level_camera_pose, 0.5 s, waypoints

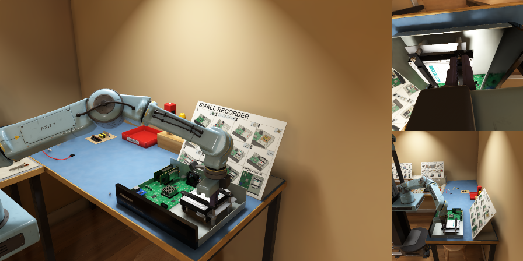R 66 560 831, 1 100 0, -53 0 -85, 8. Base. Camera 656, 1 37 93, 100 -2 0
R516640458501600500447500415008 B500500500

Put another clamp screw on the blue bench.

R498634468501600500448500415000
